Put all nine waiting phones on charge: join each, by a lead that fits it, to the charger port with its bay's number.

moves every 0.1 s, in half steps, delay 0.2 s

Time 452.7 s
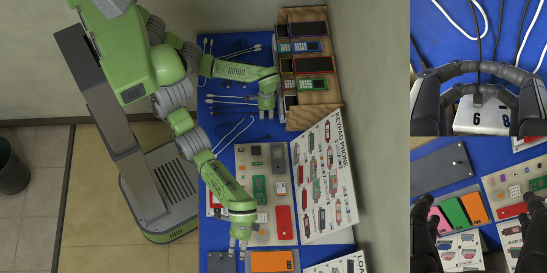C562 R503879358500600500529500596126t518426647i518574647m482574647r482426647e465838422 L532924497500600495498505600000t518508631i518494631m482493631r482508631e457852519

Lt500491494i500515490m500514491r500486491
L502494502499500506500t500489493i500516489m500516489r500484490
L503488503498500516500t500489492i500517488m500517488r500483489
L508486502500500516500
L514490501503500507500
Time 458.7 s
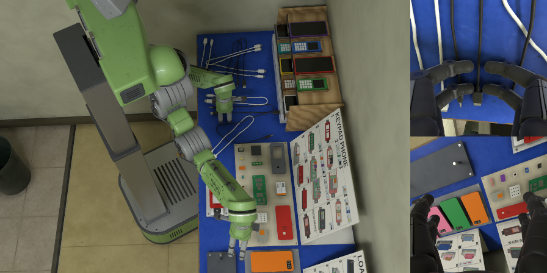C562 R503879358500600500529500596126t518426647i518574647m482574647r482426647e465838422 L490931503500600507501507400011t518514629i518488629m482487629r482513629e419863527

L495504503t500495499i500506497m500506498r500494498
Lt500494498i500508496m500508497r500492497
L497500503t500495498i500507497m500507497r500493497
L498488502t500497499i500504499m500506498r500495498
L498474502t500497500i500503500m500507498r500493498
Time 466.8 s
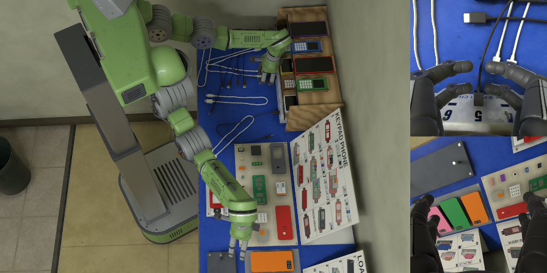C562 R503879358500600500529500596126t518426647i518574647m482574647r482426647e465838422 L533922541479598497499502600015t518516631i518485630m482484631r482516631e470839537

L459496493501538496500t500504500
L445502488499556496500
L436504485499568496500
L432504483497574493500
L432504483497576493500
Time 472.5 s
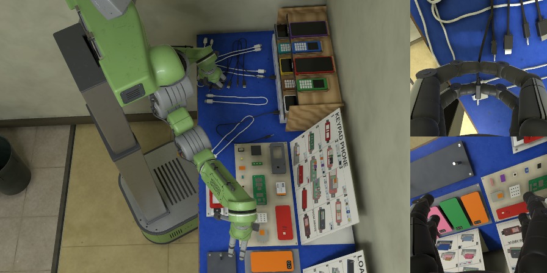C562 R503879358500600500529500596126t518426647i518574647m482574647r482426647e465837422 L479918540509598519592500461000t518507629i518495629m482490630r482510630e397854532

L500506547502482498500i500501499e511504496
L498512508502480498500t500499499
L498520481502486500500t500496498i500504497m500507496r500493496
L498528473502492500500i500504498
L499532479500496500500t500499500i500501500m500503498r500497498
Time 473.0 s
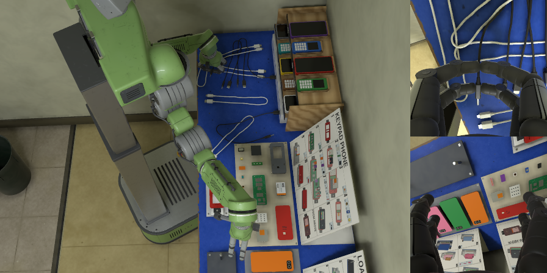C562 R503879358500600500529500596126t518426647i518574647m482574647r482426647e465838422 L479920554506598521596500473000t518508630i518494629m482489631r482510631e399855531

L499532485m500503499
L499532487
L498526491t500500499i500500499m500502499r500497499
Lt500504500i500495500m500499499r500501499
Lt500508501i500491501m500496500r500505500
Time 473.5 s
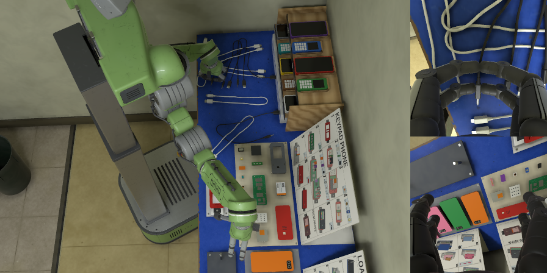C562 R503879358500600500529500596126t518426647i518574647m482574647r482426647e465838422 L479929549505598521597500476000t518507630i518494630m482489631r482511630e399857532

L498500502t500508501i500490501m500495500r500506500
Li500494501
hold
hold
hold
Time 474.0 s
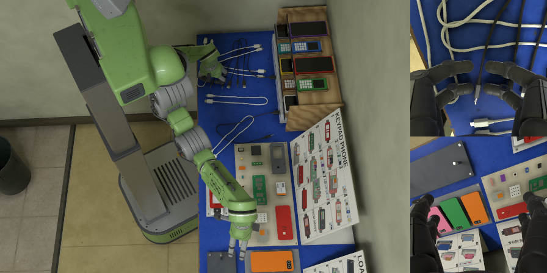C562 R503879358500600500529500596126t518426647i518574647m482574647r482426647e465838422 L479930548505598521597500475016t518516631i518484630m482484631r482516630e399858532

hold
hold
L500480502
L498460498t500502500i500497500m500498500r500502500
L501458480498502500500t500503500i500496500m500496500r500503500
L502466455496506501500t500503500r500503500
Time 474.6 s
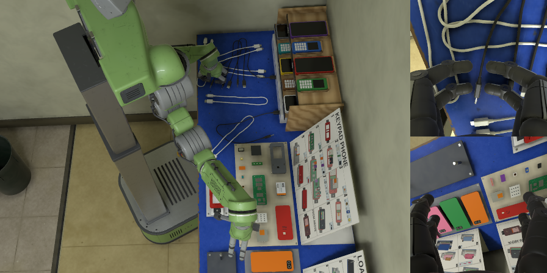C562 R503879358500600500529500596126t518426647i518574647m482574647r482426647e465838422 L479927548506598521597500475017t518517631i518484630m482484631r482517630e399856532

L505480423493512503500m500498500
L507496397491514504500
L510500385491516504500
L510502383489518504500
L508502383489518504500
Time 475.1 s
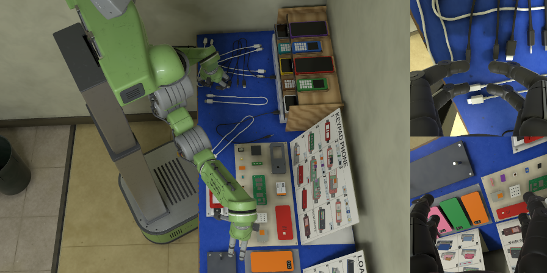C562 R503879358500600500529500596126t518426647i518574647m482574647r482426647e465838422 L480921529505599516594500467024t518520631i518480631m482480631r482520631e402856533

L508502383489516504500
L508502381489516504500
L508502381488518506500
L507500380488518506500
L507502387488516506500
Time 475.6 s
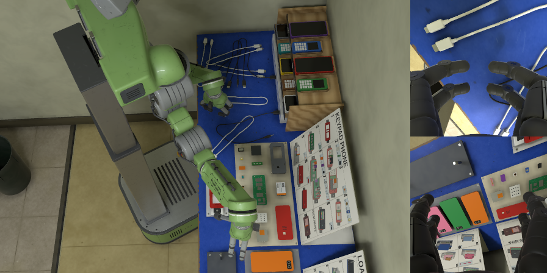C562 R503879358500600500529500596126t518426647i518574647m482574647r482426647e465838422 L483922497504600508588500452024t518520631i518480631m482480631r482520631e414857527

L507512407491512504500
L504520437493508503500
L501514467494504501500
hold
L500500502
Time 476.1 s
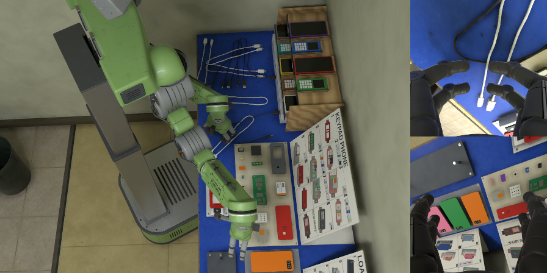C562 R503879357500600500529500596126t518426647i518574647m482574647r482426647e465838422 L485925472500600502582501442024t518520631i518480631m482480631r482520631e424857518

hold
hold
hold
L494510488t500494500i500505500m500505500r500495500
L489518477
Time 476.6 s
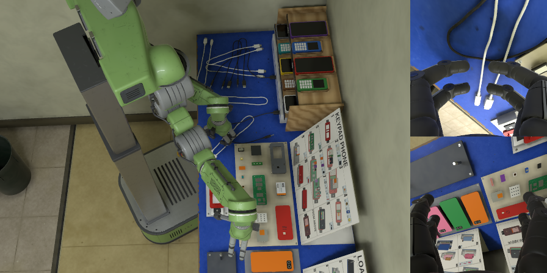C562 R503879358500600500529500596126t518426647i518574647m482574647r482426647e465838422 L485925472500600500582500442024t518520631i518480631m482480631r482520631e424857519

L488522479i500505500m500505500r500495500
L491522488t500497498i500506497m500506497r500494497
L495520493t500501500i500501500m500501500r500499500
L497516497t500499499i500505498m500505498r500495498
L498510500t500501501i500498501m500499501r500501501
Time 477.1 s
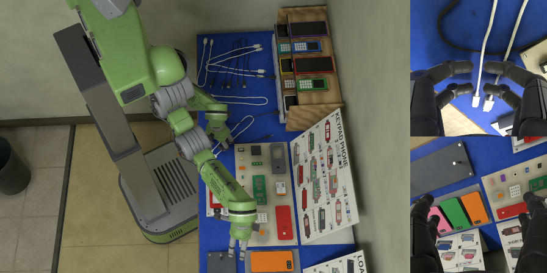C562 R503879358500600500529500596126t518426647i518574647m482574647r482426647e465838422 L483930467500600500582500442010t518513630i518487629m482487629r482513629e424858517

Li500498501r500502501
Lr500503502
Lt500498501i500501501m500501501r500499501
Lt500496501i500504501m500504501r500496501
Lt500495501
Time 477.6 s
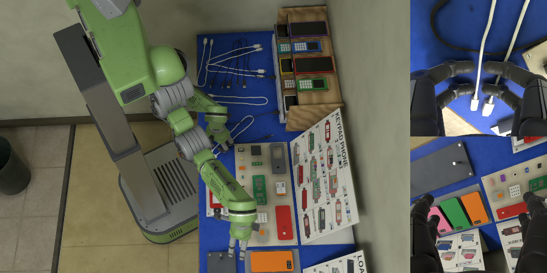C562 R503879358500600500529500596126t518426647i518574647m482574647r482426647e465838422 L483931467500600500582499442011t518513630i518487630m482487630r482513630e424858516

Lt500496500i500504500m500504500r500496500
L495504503t500496500i500505500m500505500r500495500
hold
Lt500496500i500505500m500505500r500495500
Lt500496500i500505500m500505500r500495500
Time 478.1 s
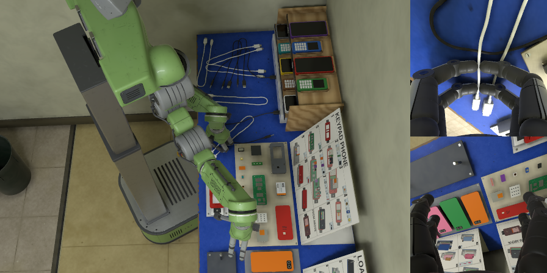C562 R503879358500600500529500596126t518426647i518574647m482574647r482426647e465838422 L483931467501600500582499442000t518508631i518492630m482493630r482508631e424858516

Lt500500499i500501500m500503500r500499500
Lt500493495i500512493m500511493r500488493
Lt500486489i500521484m500521484r500479484
Lt500481485i500527477m500527477r500472477
L497502503i500526478
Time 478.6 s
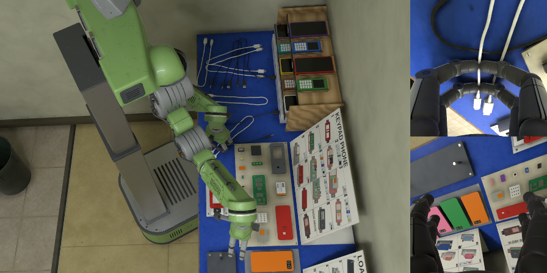C562 R503879358500600500529500596126t518426647i518574647m482574647r482426647e465838422 L483931467501600500582499442000t518507631i518494631m482493631r482508631e424858517

L497492503i500525479
L497476503
L498458502
L498452502
L498468500
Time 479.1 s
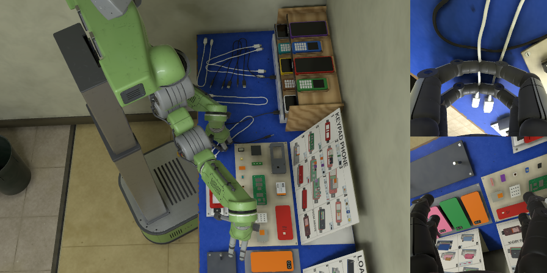C562 R503879358500600500529500596126t518426647i518574647m482574647r482426647e465838422 L483928467500600500582500442000t518506630i518495630m482494630r482507631e424857517

hold
hold
hold
L487500495500482500500
L472502488500462500500
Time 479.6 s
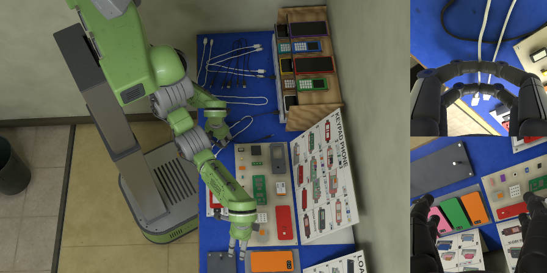C562 R503879358500600500529500596126t518426647i518574647m482574647r482426647e465837422 L483923467500600500582500442000t519506630i518495630m482494630r482507631e424856517

L462504479500446500500
L456508476500440500500
L462516477500452500500
L471526481500472500500
L481530485
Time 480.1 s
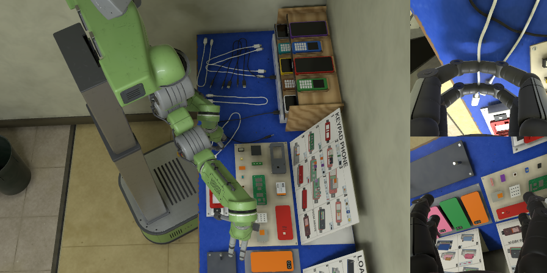C562 R503879358500600500529500596126t518426647i518574647m482574647r482426647e465838422 L474924462500600500598500479000t519506630i518495630m482494630r482507631e420859517

L486530491t500483487i500525480m500526479r500473479
L491520496498498502500t500489490i500518486m500519485r500480485
Lt500500497i500503496m500504495r500496495
Lt500509500i500491500m500492499r500507499
Lt500509501i500489501m500491500r500509500
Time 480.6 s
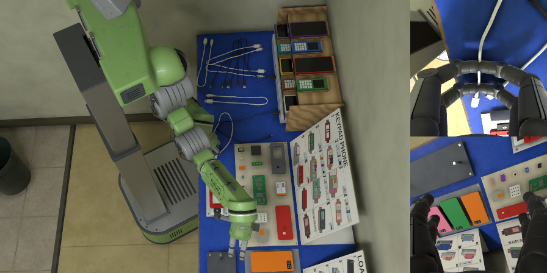C562 R503879358500600500529500596126t518426647i518574647m482574647r482426647e465837422 L471930459501600500599499488000t519506630i518494630m482493631r482507631e420860517

Lt500509502i500489502m500490502r500510502
Lt500503501i500495501m500495501r500509503
Li500499500m500499500r500507502
Lt500499500i500501500
Lm500501500r500505503
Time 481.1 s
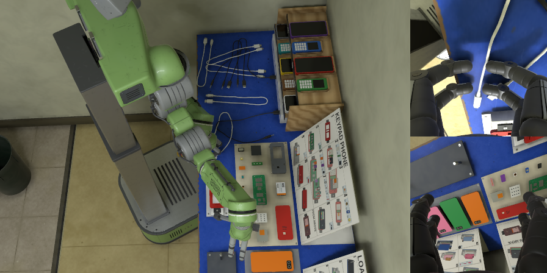C562 R503879358500600500529500596126t518426647i518574647m482574647r482426647e465838422 L470930459500600499599500488017t519517631i518483631m482484631r482515629e419860517

hold
hold
L500482502
Re500502498 L502464502502504500500t500503500i500497500m500497500r500506502e502484498
L511458507502512500500t500504500i500496500m500495500r500503500
L523464509500524500500m500496500r500500499
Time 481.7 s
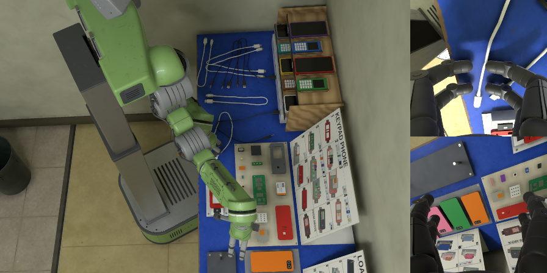C562 R503879358500600500529500596126t518426647i518574647m482574647r482426647e465838422 L470928459500600499599500488016t519516631i518484631m482484630r482519632e419859517

L542478514500540500500
L558492517500554500500r500499499
L563498518500562500500
L560500518500562500500
L546510514500548498500
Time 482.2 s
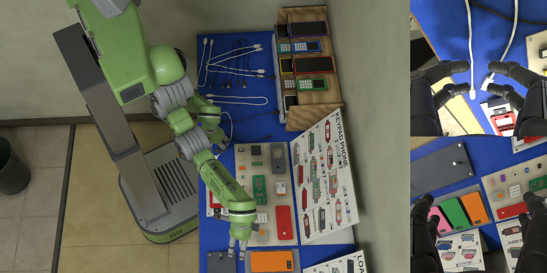C562 R503879358500600500529500596126t518426647i518574647m482574647r482426647e465838422 L481922462500600500589500455023t519520631i518480631m482480631r482520631e426855514

L531518509500532498500
L515514505500518498500
hold
hold
hold
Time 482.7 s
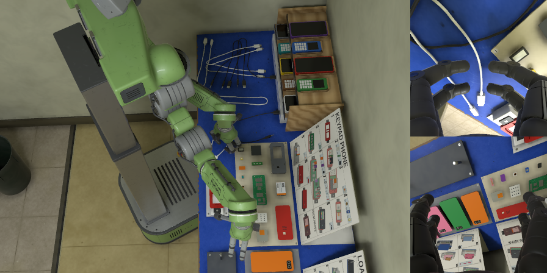C562 R503879358500600500529500596126t518426647i518574647m482574647r482426647e465838422 L491925464500600500569500428024t519520631i518480631m482480631r482520631e431854512

L487506485500498500500t500497500i500503500m500503500r500497500
L476514468500496500500t500495500i500505500m500505500r500495500
L473518465m500505500r500495500
L476522472t500499499i500503499m500503499r500497499
L485522484i500501500m500501500r500498500
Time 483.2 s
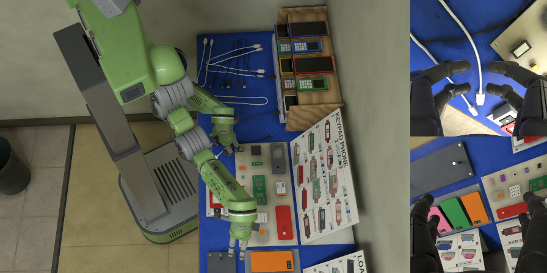C562 R503879358500600500529500596126t518426647i518574647m482574647r482426647e465838422 L488927460500600500570500429017t519516631i518484631m482483631r482517631e430855510

L491522496t500500499i500503499m500502499r500497499
L496512499t500497498i500507497m500506497r500494497
Lt500500501i500501500m500501500r500499500
Lt500498500i500502499m500503499r500497499
Lt500496499i500505498m500505498r500495498
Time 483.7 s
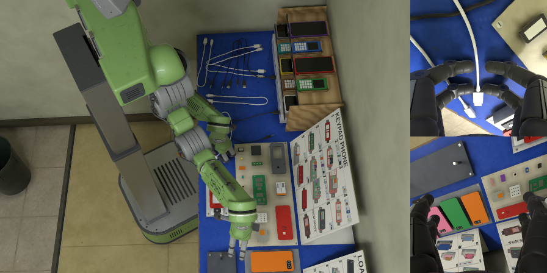C562 R503879358500600500529500596126t518426647i518574647m482574647r482426647e465838422 L485932457500600500570500429009t519514629i518489629m482488629r482511629e430855509

Lt500495498i500508497m500508497r500492497
Lt500495498i500508497m500508497r500492497
Lt500498501i500502500m500503500r500496500
Li500500501r500497500
L498494502
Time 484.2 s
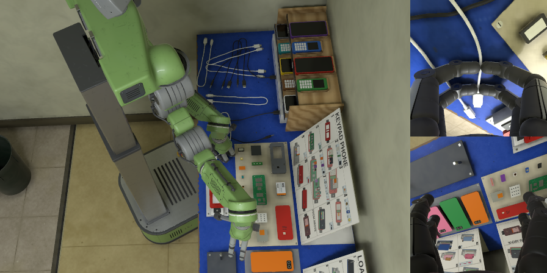C562 R503879358500600500529500596126t518426647i518574647m482574647r482426647e465838422 L485932457500600500570500429000t519510628i518495627m482492628r482508628e430856509

L498480502t500499500i500502500m500504499r500496499
L500464500t500498500
L498454500
L498460502500498500500
L498478502t500497498i500504498m500506497r500494497
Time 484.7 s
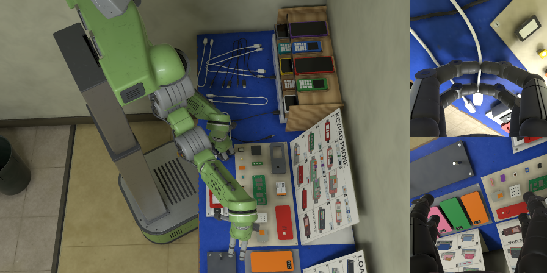C562 R503879358500600500529500596126t518426647i518574647m482574647r482426647e465838422 L485926457500600500570500429000t519509630i518494629m482492630r482508630e429854510

Lt500498499i500503499m500505498r500495498
hold
hold
hold
L498472500497510503500t500497498i500504498m500506497r500494497
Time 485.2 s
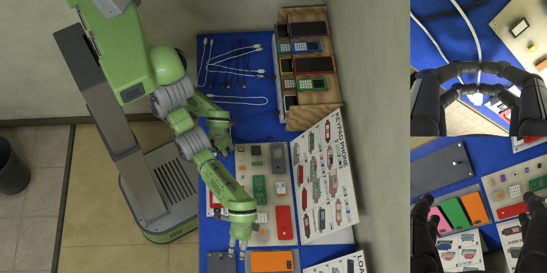C562 R503879358500600500529500596126t518426647i518574647m482574647r482426647e465838422 L485922457500600500571500430000t519509630i518494629m482492630r482508630e429854510

L497444497494520507500t500496497i500506497m500508496r500492496
L495426495492524508500t500495497i500507496r500491495
L493418494491526510500t500494496i500508495m500510494r500490494
L495412493493528513500t500493496i500510494m500512493r500488493
L495412493493528515500t500492495i500512493m500514492r500487492
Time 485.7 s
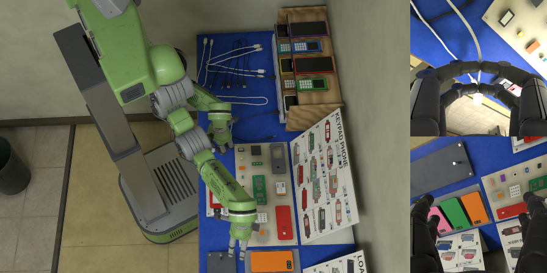C562 R503879358500600500529500596126t518426647i518574647m482574647r482426647e465838422 L484908455494600495558499419000t519509630i518494629m482492630r482507630e430849510

L497414495493526515500t500491494i500513492m500515491r500485491
L497416495495526515500t500490493i500515490m500516489r500483489
L495422495495524513500t500489493
L495434497497518512500
L498460498498510508500m500517489
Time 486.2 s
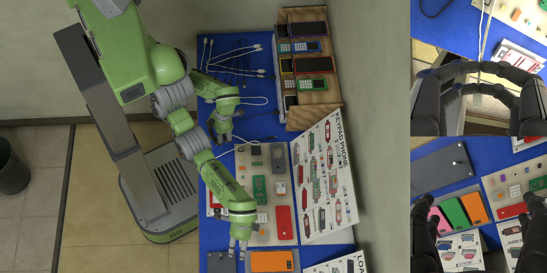C562 R503879358500600500529500596126t518426647i518574647m482574647r482426647e465838422 L483885453480598492537499407000t519508630i518495629m482492630r482507630e436837507

L498486500t500491494i500513492m500515491r500485491
Lt500494497i500508496m500510495r500490495
Lt500495497i500507496m500508495r500491495
Lm500509495r500491495
hold
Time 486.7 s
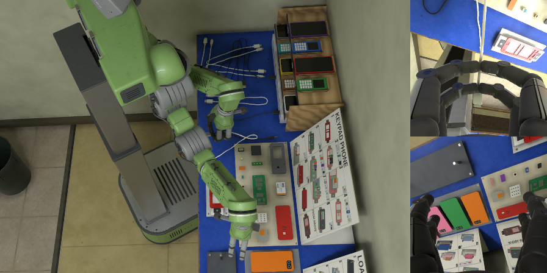C562 R503879358500600500529500596126t518426647i518574647m482574647r482426647e465838422 L483880453477597492533500405000t519508631i518494630m482492631r482507631e438833506

hold
hold
hold
hold
hold
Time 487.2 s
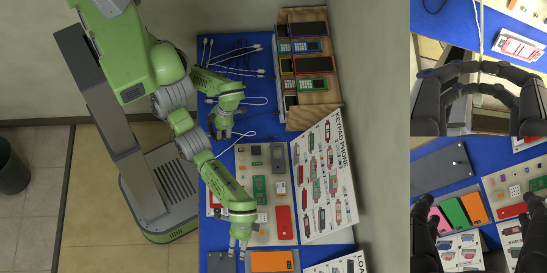C562 R503879358500600500529500596126t518426647i518574647m482574647r482426647e465838422 L483880453477597492533500405000t519508631i518494630m482492631r482507631e438833506

hold
L501496515501484496500
L502496527503464495500
Re500502498 L504496538504448493500e475516529
L504494546506436491500t500494496i500509495m500510494r500490494
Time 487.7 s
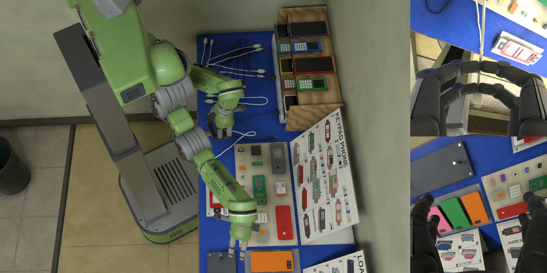C562 R503879358500600500529500596126t518426647i518574647m482574647r482426647e465838422 L483880456480597490545500411000t519508631i518494630m482492631r482507631e436834509

L502494548508432492500t500492495i500510494m500512493r500488493
L502494546508432494500i500512493m500514492r500486492
L502496544509432496500t500490493i500513491m500515490r500485490
L502496544511432496500t500489493i500515490m500517489r500483489
L501496541511432496500t500489492i500516489r500482488
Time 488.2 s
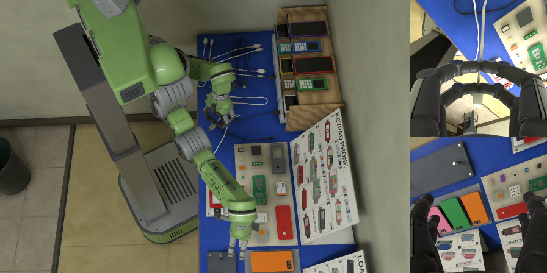C562 R503879358500600500529500596126t518426647i518574647m482574647r482426647e465838422 L485879468494599488589500454000t519508631i518495630m482492631r482507631e428840517

L503498542511430498500
L503500540508430500500
L506502538506432501500
L510506537506432501500
L512508536506430501500
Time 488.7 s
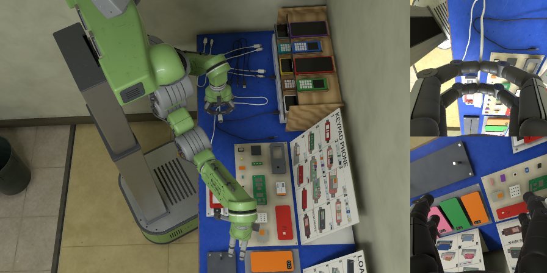C562 R503879358500600500529500596126t518426647i518574647m482574647r482426647e465838422 L487878479501600494598500518000t519508631i518495630m482492631r482507631e425844520

L513510532503430503500
L513510532502430502500
L516508530502432500500
L518512531504432501500
L527522535502432502500
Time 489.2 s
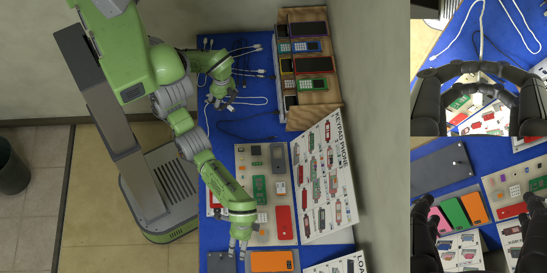C562 R503879358500600500529500596126t518426647i518574647m482574647r482426647e465838422 L491881488502600498566500575000t519508631i518495630m482492631r482507631e426847522

L538536541502434502500
L550554544502442502500
L558568544500454500500m500518488
L562574545500466498500
L562578543500474498500
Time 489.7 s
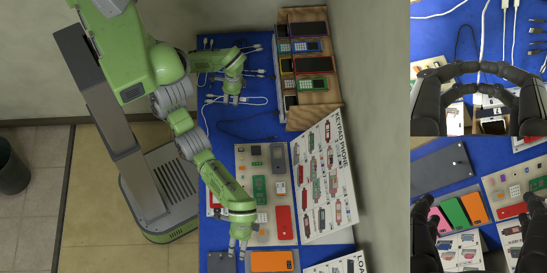C562 R503879358500600500529500596126t518426647i518574647m482574647r482426647e465838422 L503893498499600500516500599000t519508631i518495630m482492631r482507631e434856522

L560582536499482496500
L559584530499488494500
L554584523500494492500
L550580515500498490500
L543552508
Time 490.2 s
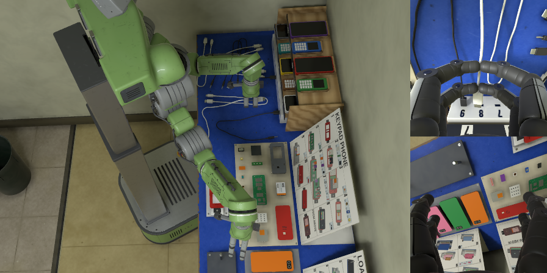C562 R503879358500600500529500596126t518426647i518574647m482574647r482426647e465838422 L520916507500600501499499600000t519508631i518495630m482492631r482507631e444860524

L538524504499502494500
L522506501
hold
Lt500491493i500513491m500515490r500484490
Lt500494496i500509495m500511494r500489494
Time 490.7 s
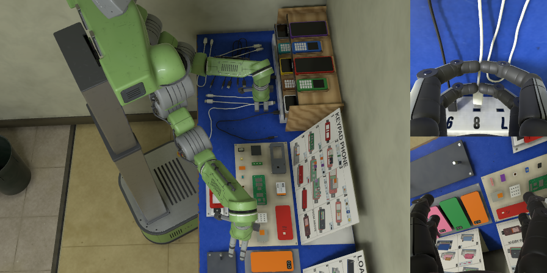C562 R503879358500600500529500596126t518426647i518574647m482574647r482426647e465838422 L528924509503600501499499600000t519508631i518495630m482492631r482507631e450858523

L498498500498500498500t500495497i500507496m500509495r500491495
hold
L502498500500500502500
L508494500500500508500
L513494499500500508500
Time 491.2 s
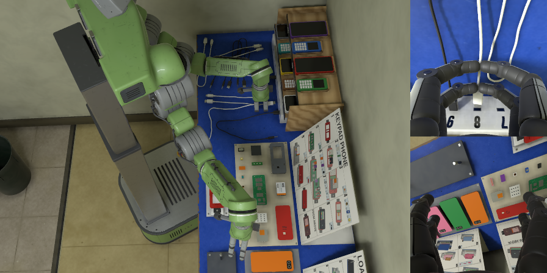C562 R503879358500600500529500596126t518426647i518574647m482574647r482426647e465838422 L528924508504600500499500600000t519508631i518495631m482492631r482507631e450858523

L510498500
L506502501
L506502501
L506500501
hold
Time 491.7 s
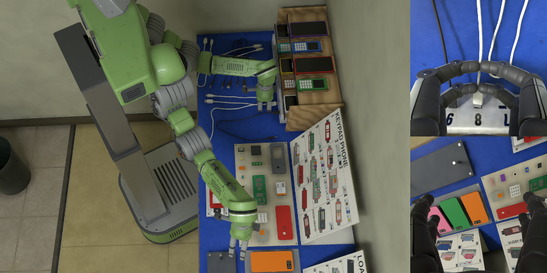C562 R503879358500600500529500596126t518426647i518574647m482574647r482426647e465838422 L531924508500600500499500600000t519508631i518495631m482492631r482507631e456854523

hold
L500494498500494508500t500494496i500508495m500510494r500490494
L503490497498490518500t500493495i500510494m500512493r500488493
L507488497499494514500t500494496i500508495m500510494r500490494
L513492499501498506500t500493496i500510494m500512493r500488493
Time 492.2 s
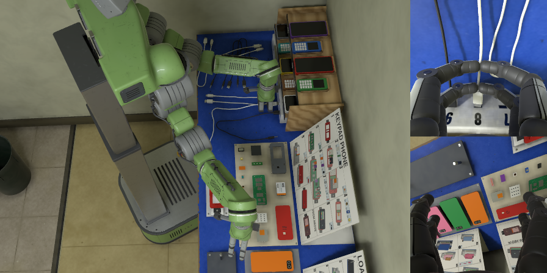C562 R503879358500600500529500596126t518426647i518574647m482574647r482426647e465838422 L531923508493600500495500600000t519508631i518495631m482492631r482507631e461850522

L518492500t500492495i500512493m500513492r500486492
L522490501t500491494i500513492m500515491r500485490
L522490501t500490493i500515490m500516489r500483488
L520492501499500496500t500488492i500516489m500518488r500481487
hold
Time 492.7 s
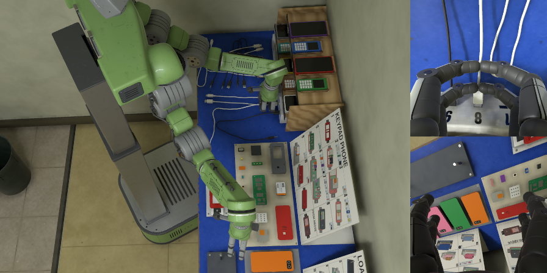C562 R502879358500600500529500596126t518426647i518574647m482574647r482426647e465838422 L532923508489599500494500600000t519508631i518495631m482493632r482508632e465845521

hold
L512492501
L506490501m500518487
L501494504501504496500
L499496506501508496500
